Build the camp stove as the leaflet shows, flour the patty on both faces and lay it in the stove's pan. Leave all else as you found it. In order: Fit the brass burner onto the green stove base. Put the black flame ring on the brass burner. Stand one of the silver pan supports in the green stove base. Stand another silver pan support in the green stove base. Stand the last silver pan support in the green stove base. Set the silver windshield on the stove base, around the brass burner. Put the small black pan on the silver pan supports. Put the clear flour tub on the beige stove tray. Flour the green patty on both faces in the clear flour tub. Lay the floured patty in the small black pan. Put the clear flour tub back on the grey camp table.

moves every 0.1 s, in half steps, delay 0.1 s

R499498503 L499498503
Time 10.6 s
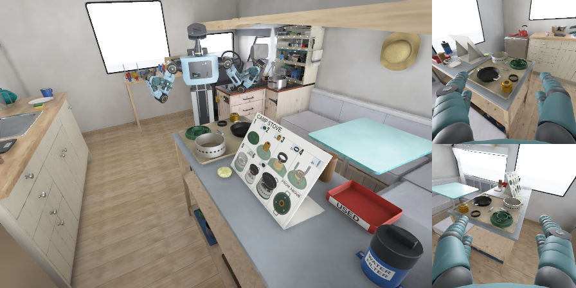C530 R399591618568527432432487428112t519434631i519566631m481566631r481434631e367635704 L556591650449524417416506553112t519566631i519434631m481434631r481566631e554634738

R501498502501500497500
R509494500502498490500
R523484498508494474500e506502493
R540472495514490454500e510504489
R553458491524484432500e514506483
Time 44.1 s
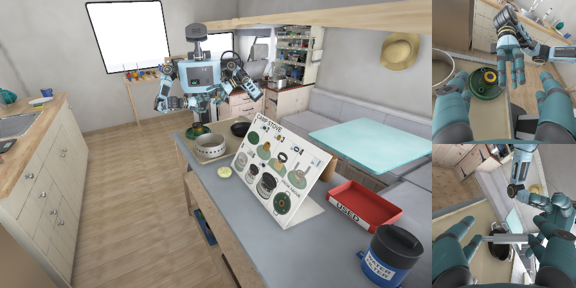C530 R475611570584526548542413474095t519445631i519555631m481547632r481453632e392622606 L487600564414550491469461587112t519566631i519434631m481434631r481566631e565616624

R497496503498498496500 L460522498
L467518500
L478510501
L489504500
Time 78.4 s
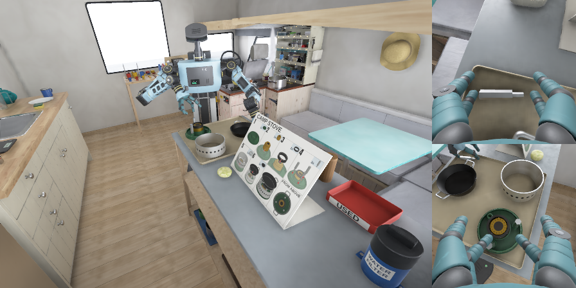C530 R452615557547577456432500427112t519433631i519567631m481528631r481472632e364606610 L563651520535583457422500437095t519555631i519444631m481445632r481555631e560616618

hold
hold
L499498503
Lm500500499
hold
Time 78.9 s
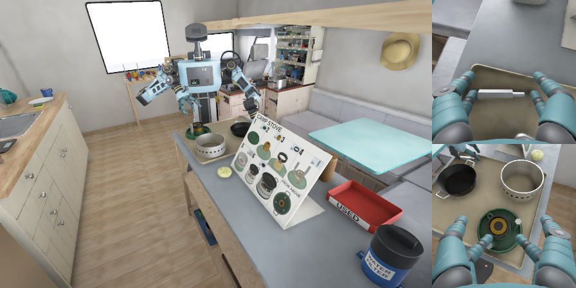C530 R452615557547577456432500427112t519433631i519567631m481528631r481472632e364606610 L563652520535583457422500437095t519555631i519444631m481445632r481555631e560616618

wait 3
Lm500512501r500490500
Lm500515501r500487501
Lm500515501r500486501
Lm500517500r500481501
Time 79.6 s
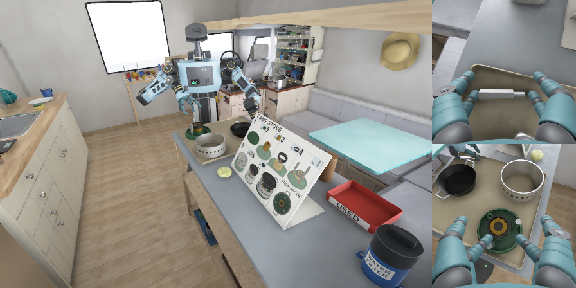C530 R452615557547577456432500427112t519433631i519567631m481528631r481472632e364606610 L563652520535583457422500437095t519555631i519444631m481451631r481550631e560616618

Lm500519500r500481500
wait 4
R502494504499496498500t500502500i500498500m500537500r500463499 L499476503499502498500
R505488506498492496500t500501500i500499500m500535501r500463500 L497452503499506498500
R507482510497486493500m500533499r500467498 L488442508499520498500
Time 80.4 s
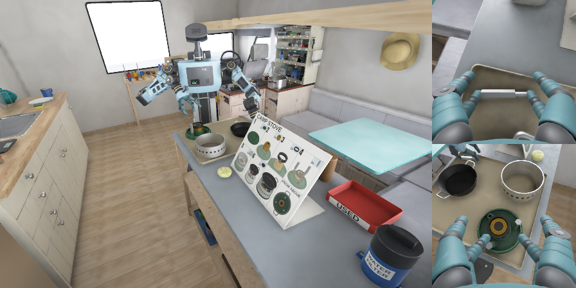C530 R452615557548576457433500426112t519434631i519566631m481542633r481458634e364606610 L563651520535583456422500438095t519555631i519444631m481454632r481548632e560616618

R508476512494482492500 L480448513499532498500
R510472513493476490500 L473460519497542497500
R513468514493474490500 L470470520497548497500
R513466514492472488500 L467472519497550497500
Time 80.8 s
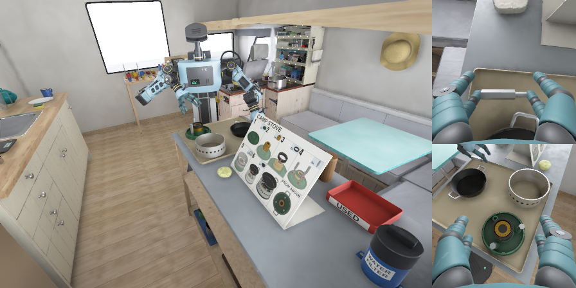C530 R454611559556573460441501419112t519434631i519566631m481565631r481435631e363606611 L559642521527582450412501453095t519555631i519444631m481454632r481548632e564615621

R513464514494472487500r500499500 L467474519498550496500
R513466514494472487500 L467474519498550496500e531486525
R514466516494472487500 L469476518498550496500
R515466515492472488500 L469474518497550497500
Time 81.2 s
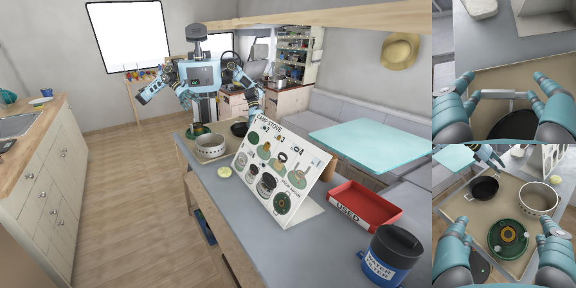C530 R457605561566568468455502411112t519434631i519566631m481565631r481434631e362606611 L554638524513581443402503481095t519555631i519444631m481454632r481548632e569614626

R515464515492472488500 L470474520497550497500
R515464515492472488500 L470474520497550497500
R517466514494472487500 L469474518498550496500
R525480511494474487500 L468474517497550497500
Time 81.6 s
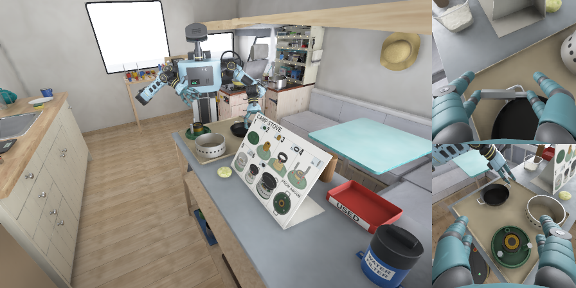C530 R460599564575562477470500405112t519434631i519566631m481565631r481434631e363606611 L548634527498580439401505509095t519555631i519444631m481454632r481548632e573611630

R533494505496480491500 L470472516495548498500
R539508500 L472470515492548497500
R541518499498494496500 L474468511490548498500
R540524497 L477466508486548498500
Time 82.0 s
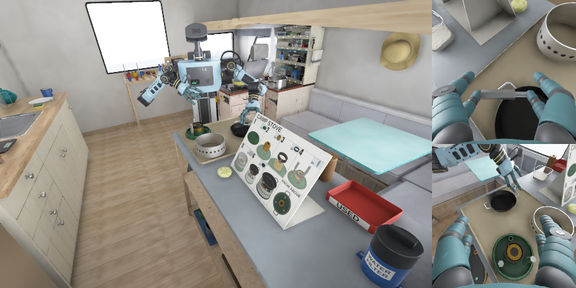C530 R466598564580558484481499402112t519434631i519566631m481565631r481434631e366608609 L543630529482578440407507537095t519555631i519444631m481454632r481548632e576609632

R538526496 L480464505484546498500
R533524496 L482462504479546498500
R528520498 L485458500478544499500
R517512499 L486456498473542499500
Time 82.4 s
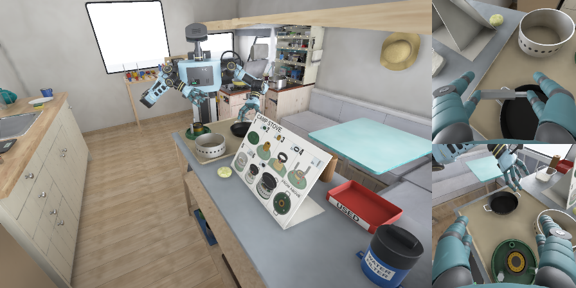C530 R472603563581557484482499402112t519434631i519566631m481565631r481434631e371610607 L539624530467572439421513559095t519555631i519444631m481454632r481548632e578608633

L489456494471542500500
R501502502 L490456493471540500500
L492454493470540501500
L490454493470540501500
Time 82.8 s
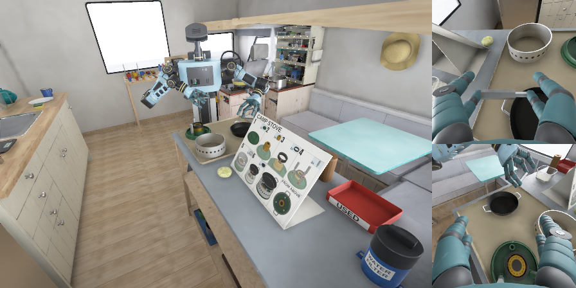C530 R474604563581557484481499402112t519434631i519566631m481565631r481434631e372611606 L537617529452563439437524574095t519555631i519444631m481454632r481548632e578607634

L492454493470540501500
L491454491470540501500
L491456491470538502500
L493470494478526501500
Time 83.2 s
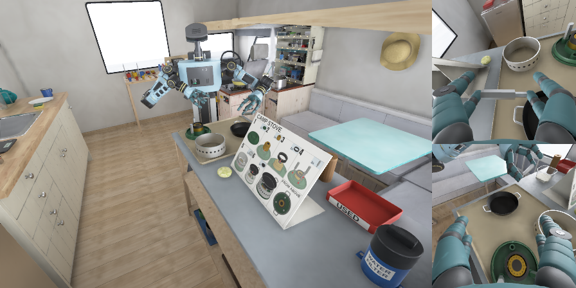C530 R474604563581557484481499402112t519434631i519566631m481565631r481434631e372611606 L536609527438552442455537581095t519555631i519444631m481454632r481548632e576608631

hold
L497492503
hold
hold
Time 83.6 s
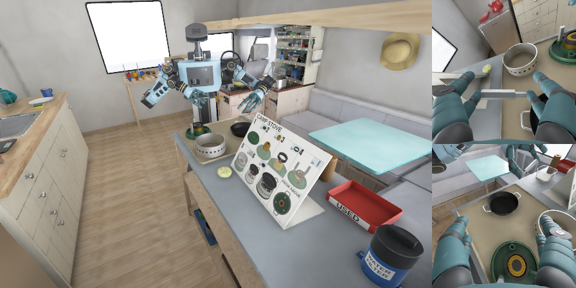C530 R474604563581557484481499402112t519434631i519566631m481565631r481434631e372611606 L535606527432547444462543582095t519555631i519444631m481454632r481548632e575609629

hold
L497484497491514500500
L493472494480526500500
L487462495474536501500
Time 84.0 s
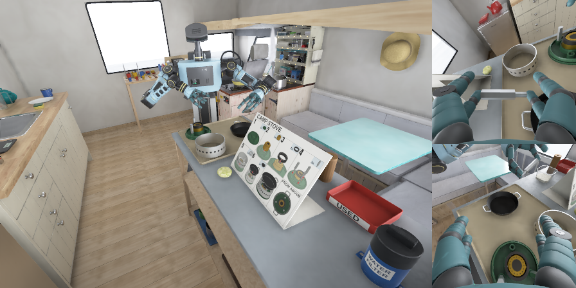C530 R474604563581557484481499402112t519434631i519566631m481565631r481434631e372611606 L535605526430546445465545582095t519555631i519444631m481454632r481548632e574608628

L482464499470538501500
L475470507470538501500
L468476512468538501500
L461482520468538501500
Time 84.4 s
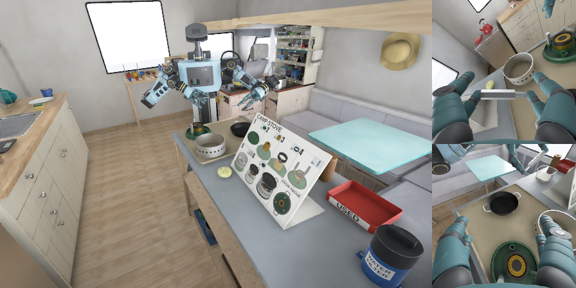C530 R474604563581557484481499402112t519434631i519566631m481565631r481434631e372611606 L532599526419537455482558579095t519555631i519444631m481454632r481548632e571608623

L452490526468538501500
L448498535469538499500
L439506540469538499500
L432514548467538500500
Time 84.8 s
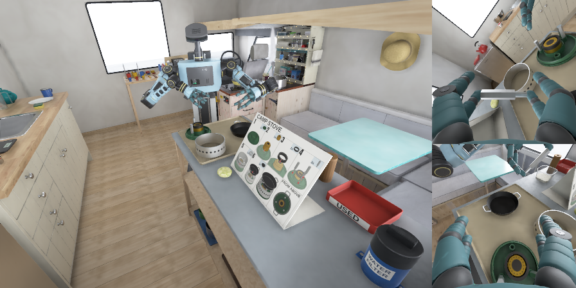C530 R474604563581557484481499402112t519434631i519566631m481565631r481434631e372611606 L524598531410530467499572569095t519555631i519444631m481454632r481548632e567610620

L426520555467538500500
L421522559468538501500
L420524560468538501500e479528507
L418526561468538501500
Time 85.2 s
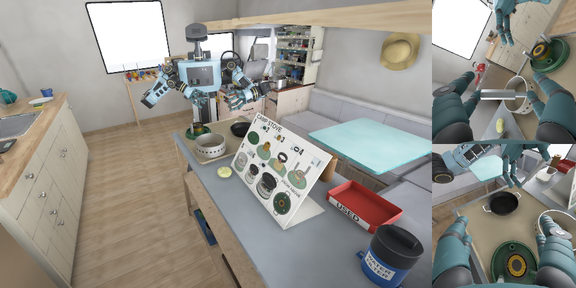C530 R474604563581557484481499402112t519434631i519566631m481565631r481434631e372611606 L512601540405525482512584553095t519555631i519444631m481454632r481548632e564615621

L418528561467538500500
L419526563467538500500
L419526563467538500500
L418526561467538500500
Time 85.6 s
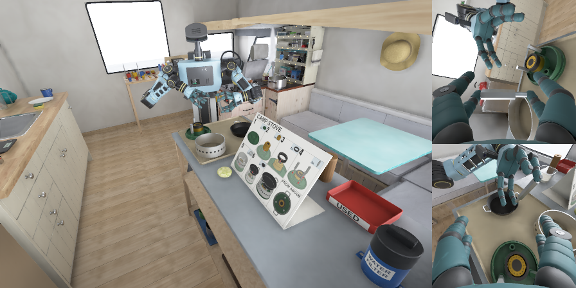C530 R474604563581557484481499402112t519434631i519566631m481565631r481434631e372611606 L498606550403523499521592532095t519555631i519444631m481454632r481548632e560620622

L418526561467538500500
L420526560468536501500
L425524558470534501500
L437520550474530501500
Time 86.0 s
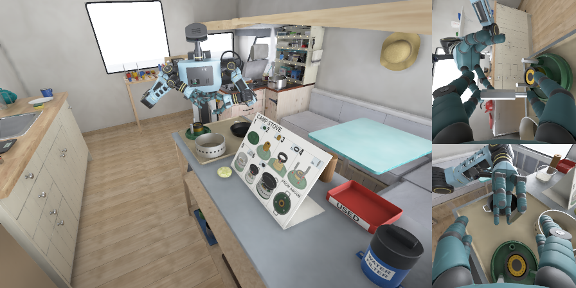C530 R474604563581557484481499402112t519434631i519566631m481565631r481434631e372611606 L484611561404524515525596509095t519555631i519444631m481454632r481548632e554624622

L450514540480524500500
L469508525487514499500
hold
hold
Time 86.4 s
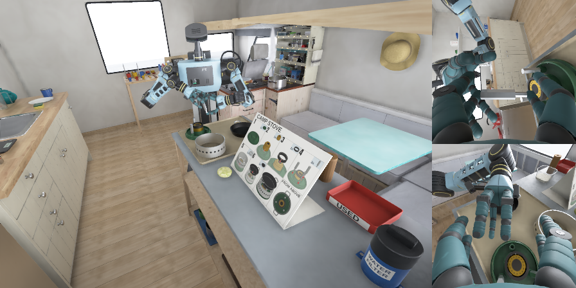C530 R473604563581557484481499402112t519434631i519566631m481565631r481434631e372611606 L477613567406526524525597495095t519555631i519444631m481454632r481548632e550626622

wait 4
Rm500497500r500503500
Rm500486504r500514504
Rm500481505r500519505
Rm500481504r500519504
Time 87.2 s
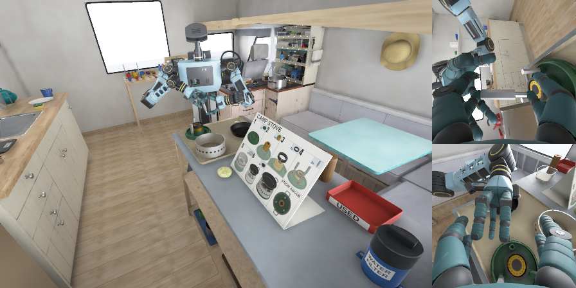C530 R474604563581557484481499402112t519434631i519566631m481562632r481437631e372611606 L477613567407526524526597494095t519555631i519444631m481454632r481548632e550626622

Rm500480503r500520503
Rm500480501r500520501
Rm500480500r500520500
Rm500480499r500520499
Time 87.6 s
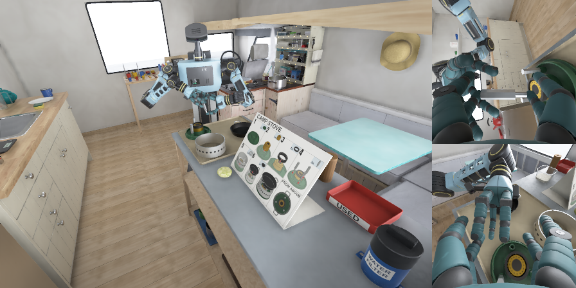C530 R474604563581557484481499402112t519434631i519566631m481540637r481460636e372611606 L477613567407526524526597494095t519555631i519444631m481454632r481548632e550626622

Rm500481497r500519497
Rm500481496r500519496
Rm500483495r500518495
Rm500487495r500515495
